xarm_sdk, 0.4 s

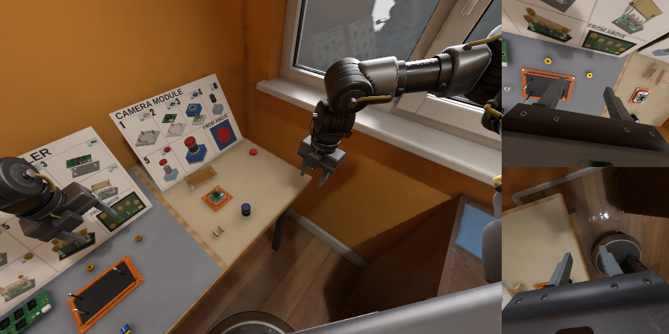R 481 -270 134, 0 0 -100, -82 -57 0, 50. L 425 315 141, 16 -12 -98, 61 -77 19, 72. Base. Camera 129 -15 591, 68 -13 -73, -18 -98 0
right.set_servo_cartesian([480.8, -269.5, 134.1, -179.8, -0.1, -55.0])
right.set_gripper_position(389)
left.set_servo_cartesian([425.4, 315.3, 141.1, 169.2, -2.9, 39.0])
left.set_gripper_position(555)
base.move(0.0, 0.0, 0.0)

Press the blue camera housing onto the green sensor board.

right.set_servo_cartesian([480.6, -269.6, 134.3, -179.8, -0.1, -55.0])
left.set_servo_cartesian([373.9, 404.3, 147.0, 163.0, -3.7, 40.2])
base.move(0.1, 0.0, 0.0)
